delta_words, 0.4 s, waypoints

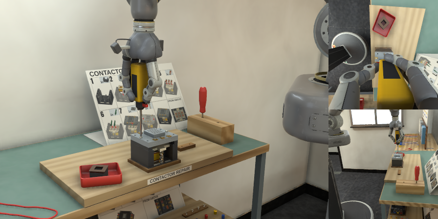R -59 220 1013, -2 100 4, -62 -5 79, 35, tips 0 -20 174, 30 10 174, 0 38 178, -30 9 174. Base. Camera 1321, 0 25 97, 100 -1 0

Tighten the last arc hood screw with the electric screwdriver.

R down 6 away 1 tipaway 0 close 15t500525488i500495498m500476495r500497499
